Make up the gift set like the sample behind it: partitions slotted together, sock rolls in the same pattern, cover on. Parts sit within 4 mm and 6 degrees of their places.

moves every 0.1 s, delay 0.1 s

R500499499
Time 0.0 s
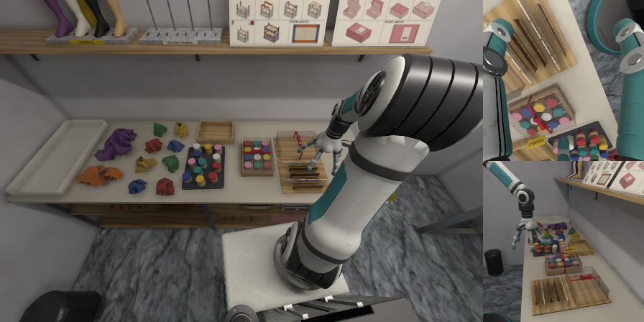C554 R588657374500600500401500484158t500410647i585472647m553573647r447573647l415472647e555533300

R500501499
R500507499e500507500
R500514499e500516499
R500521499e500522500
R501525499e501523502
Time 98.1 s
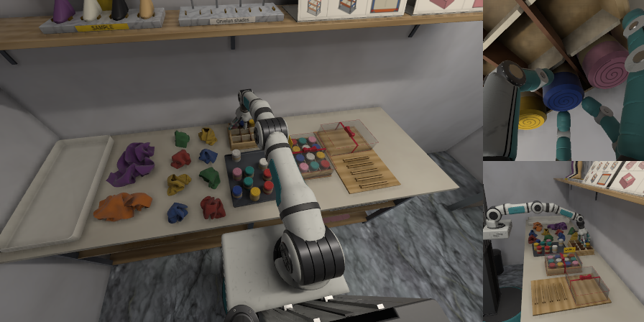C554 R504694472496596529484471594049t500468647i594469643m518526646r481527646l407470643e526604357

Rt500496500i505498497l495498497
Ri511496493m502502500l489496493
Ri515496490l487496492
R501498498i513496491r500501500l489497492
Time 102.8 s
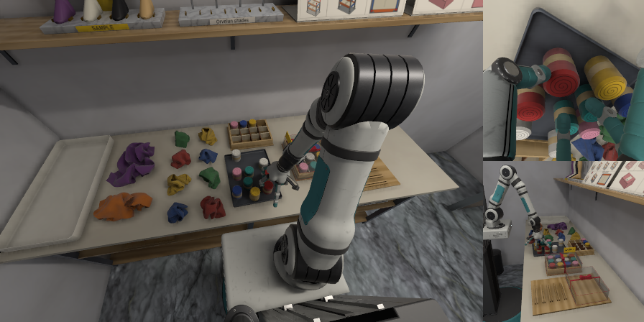C554 R535688360476597505405476521057t500463647i613463629m521530646r479530646l387463629e546536311

R500516499t500505500m498496500r502496500
R501513500t500505500
R501508499t500505500m497496500r502496500
Rt500505500m497497500r503496500
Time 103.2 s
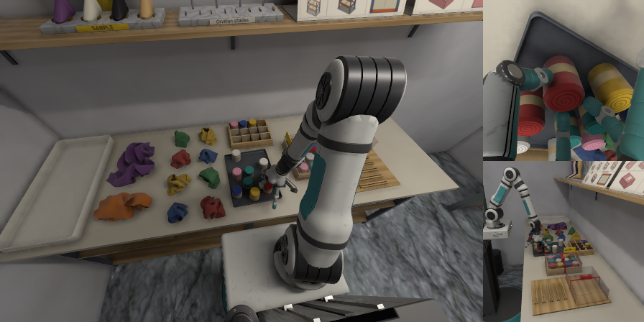C554 R535695360476597505405476521050t500468647i613463629m520527646r480527646l387463629e547540317

Rt500502499m499499499r501499499
Rt500505498i497501503m497495498r503496498l502501501
R500498500t500509495i494502505m495492496r506493496l505502505
R500486500t500508496i494502505m495493497r505493497l507503506
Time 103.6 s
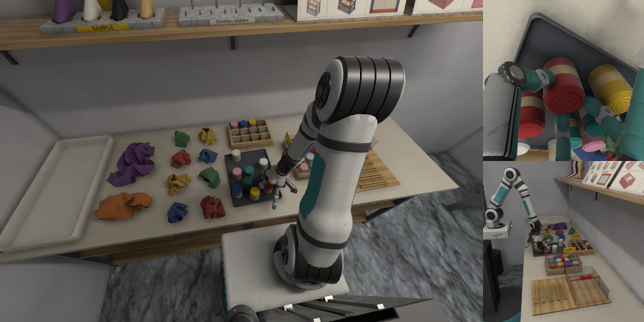C554 R535695360476597505405476521048t500470646i612464630m519527646r481526646l390464631e547540318

R501472499t500507497i494502505m496494498r504495498l507502505
R501459499t500506498i494502505m496495498l506502504
R500453503500501500500t500505498i494502505r504496498l506502504
R500460519500505499500i494502504m496496498l506502504
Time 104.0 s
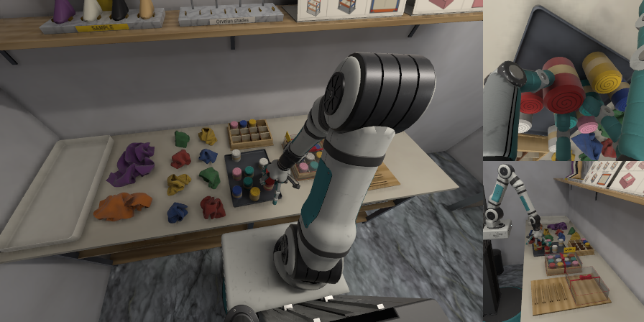C554 R535682360476597506405476522047t500470646i604466637m519526646r481526646l398467638e546535307

R500472536499510499500i494502504l506502504
R500485548499514499500i495502503r503497499l506502504
R500495552500515499500t500505499i495502503m497496499
R499500553500516500500
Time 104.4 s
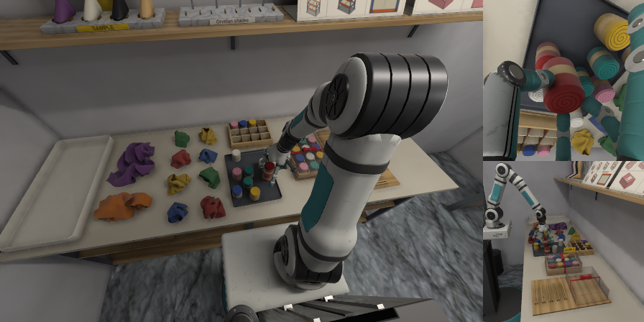C554 R535672376479597508410478536048t500469646i597468641m519526646r481526646l405469643e544533303

R499500554500516500500
R500499553501516499500i498501501l499500499
R500499552501516499500t500504498
R500499552501516500500i498500501l499500499
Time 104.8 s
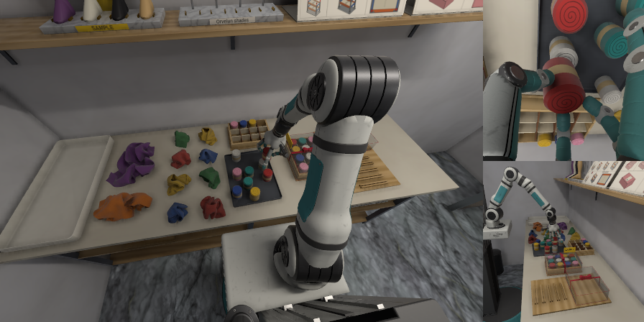C554 R534672399483598512420479556048t500469647i594470643m519526647r481526646l406470643e544539316

R500499553501516500500i499500500l501500500
R500499553501516500500
R499499553502516500500
R499499553502515501500
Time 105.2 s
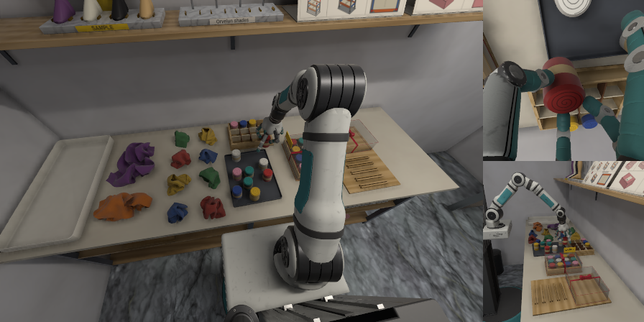C554 R534672422487598516436479574048t500469646i592470643m519526647r481526646l407470643e543548329

R499498553502515501500
R500499552502516501500
R500499552502516501500
R500499553503516501500
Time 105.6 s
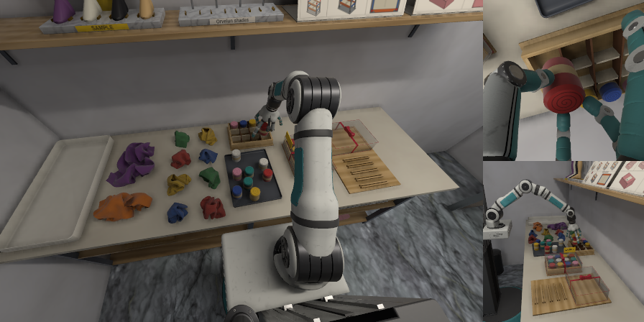C554 R534672445490597521455477586048t500469646i593470643m519526647r481526646l407470643e542560341

R500499552503515501500
R499499545502513501500
R500498538502511501500
R500498533503510501500
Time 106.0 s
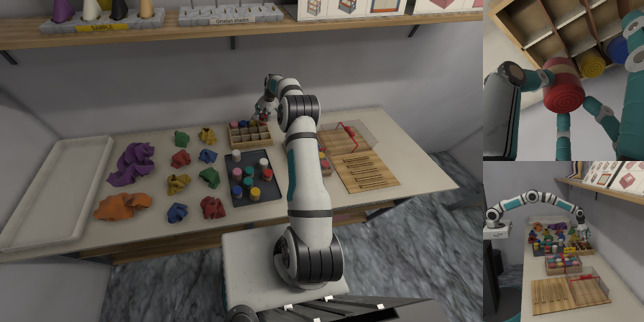C554 R533673466493597524474475593048t500469646i593470643m519526647r481526646l407470643e540579352

R500505526503508501500
R500512519502506500500
R500510510501503500500
hold
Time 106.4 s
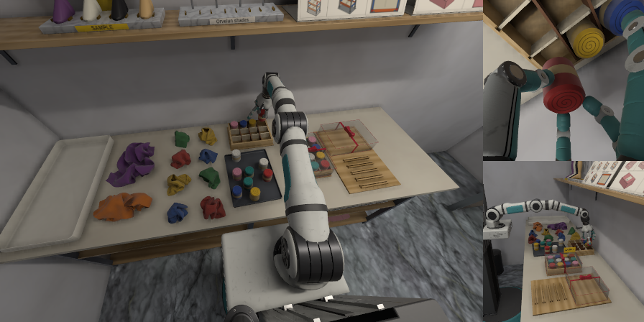C554 R533676476496596527484473595048t500469646i593470643m519526647r481526646l407470643e540598358

hold
hold
R501499498
hold
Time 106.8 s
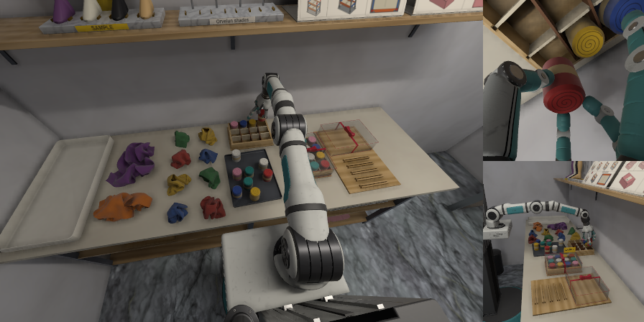C554 R533676477495596527484472595048t500469646i593470643m519526647r481526646l407470643e539601358

R501503498
R501513498
R500523497
R500531497m496496498
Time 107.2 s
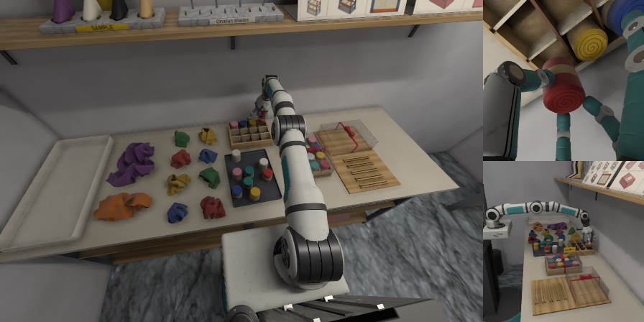C554 R533680477495596527484472595048t500469646i593470643m519526647r481526646l407470643e539601359

R500531498
R501527498
R501518499t500502499m498498499r501498499
R501509498t500501500m500499500r501500500
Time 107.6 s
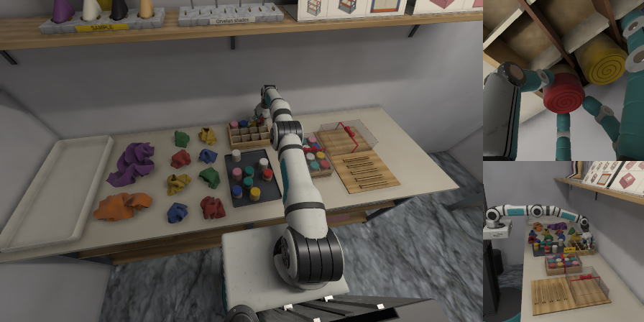C554 R533693476495596527484472595048t500469646i593470643m519526646r481526646l407470643e539608359

R501502498t500499500m500501500r500501500
Rm501501500r500501500
Rt500499500m501501500r499501500
Rt500499500m501501500r499501500
Rt500497500m502503500r498503500
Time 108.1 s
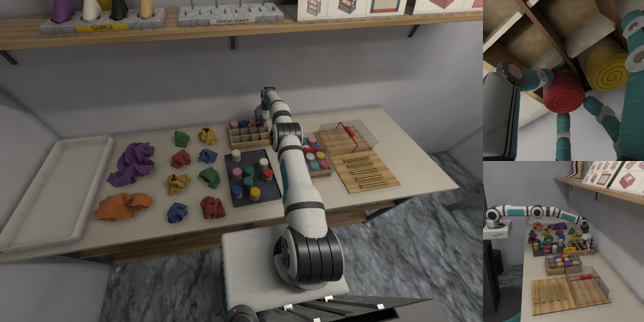C554 R533694476495596527484472595051t500468647i593470643m520527647r480527647l407470643e539610359

hold
Rm501501500
Rt500498500i510497494l490497494
Ri512496492l487496492
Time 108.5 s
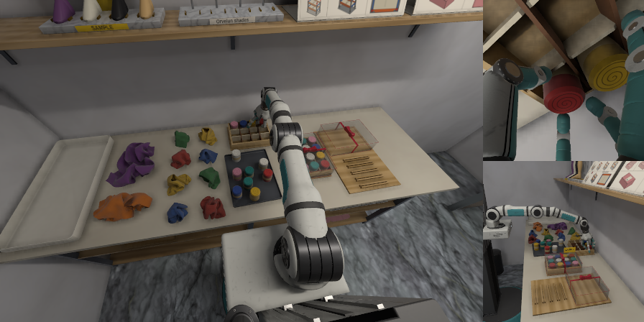C554 R533694476495596527484472595057t500465647i593470643m522530647r478530647l407469643e539610359

R500498497i512496492l487496491
Ri509497493l490497492
Ri507498495l492498494
Ri505498496l495498496
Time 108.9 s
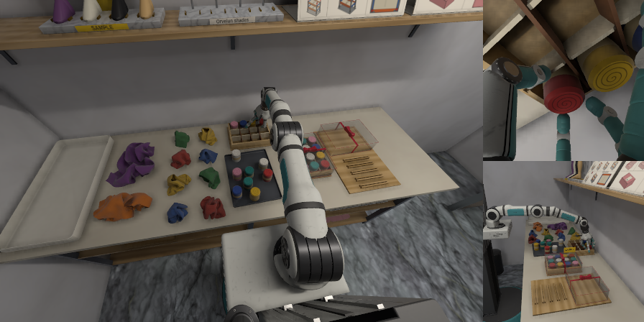C554 R533694476495596527484472595058t500463647i607465634m522530647r478530647l392465633e539609359

Ri504499497l497499498
R501497498i503499498
R501488498
R500477497l499500499
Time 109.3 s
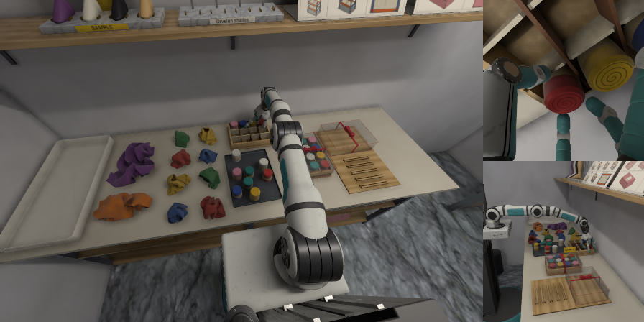C554 R533694476495596527484472595058t500463647i613463629m522530647r478530647l388464630e539609359

R494473489499500500500
R488477478
R482484469498500500500l498499498
R478492462497500500500i502499498
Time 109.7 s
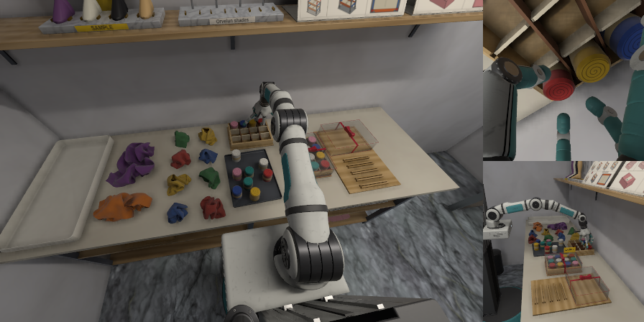C554 R530684470495596527484473595058t500463647i611464631m522530647r478530647l389464631e538595357

R475498458496500499500
R474500456496500499500
R474501455496500500500
R474501455496500500500
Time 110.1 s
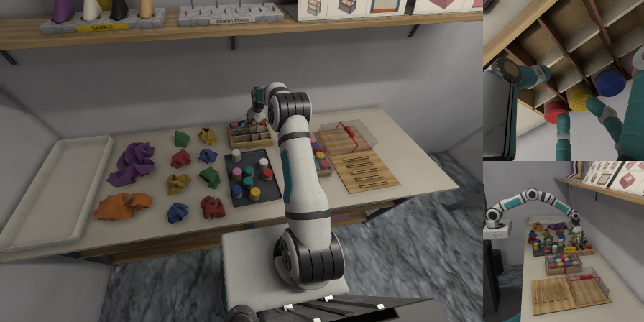C554 R519684452496597522484478596058t500463647i613463629m522530647r478530647l387463629e533576350

R474500456496500499500
R474500456496500499500
R474500456496500500500
R474500456496500500500
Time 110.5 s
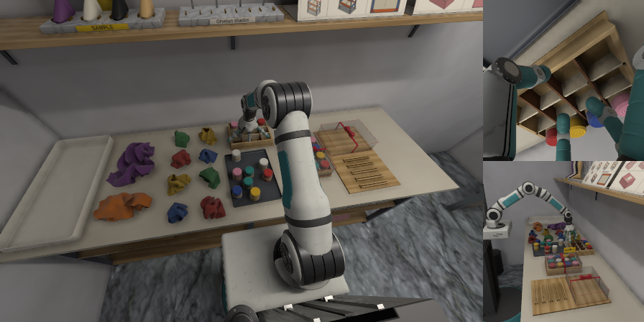C554 R507684434498598517484483597058t500463647i613463629m522530647r478530647l387463629e528565342

R474500457496500500500
R475501457496500500500
R479504463497500500500
R486509474498500500500
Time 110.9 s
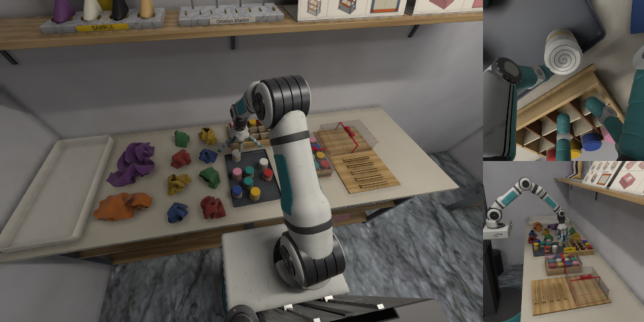C554 R496685416498599512484487598058t500463647i613463629m522529647r478530647l387463629e523557335

R493511486
R498507494
hold
hold
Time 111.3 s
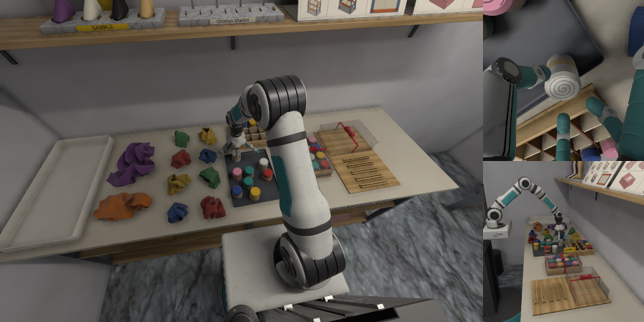C554 R493689410498599511484489598058t500463647i613463629m522529647r478530647l387463629e520556333

hold
hold
hold
R501499501
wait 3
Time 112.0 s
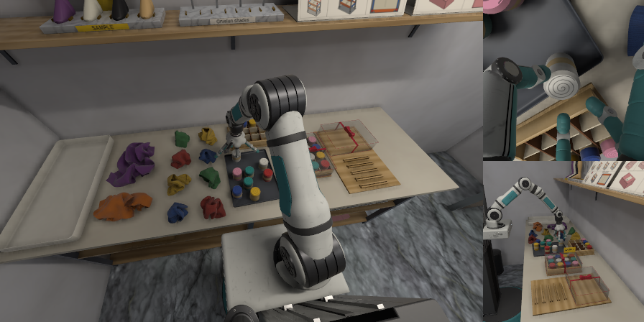C554 R493688411498599511484489598058t500463647i613463629m522529647r478530647l387463629e520557333

R502506499499500500500
R502513499t500502500m498499500r501499500
R501516500t500505500m496496500r503496500
R501514500t500505500
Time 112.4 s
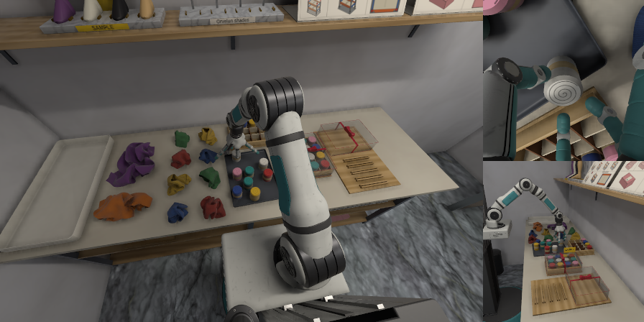C554 R494692411498599510484490598056t500464647i613463629m521529647r478530647l387463629e520558335

R501508499t500505500m497495500r503496500
Rt500505500m497496500r503496500
R501499499t500501500m499499500r500499500
Rt500505497i498501501m497496497r502497498l501501501
Rt500509496i495502504m495493496r505494497l504502504
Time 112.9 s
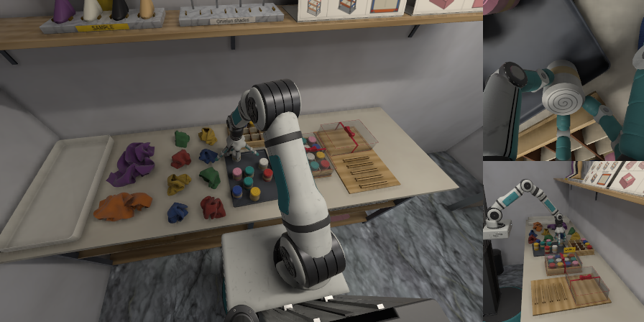C554 R493695411498599510484490598048t500469647i613463629m519526648r481526647l387463629e519561337

Rt500511495i494502505m494491496r506492496l507502506
R501492499i494502505l508502506
R501480499i494502505l507502506
R502466499i494502505l506502505
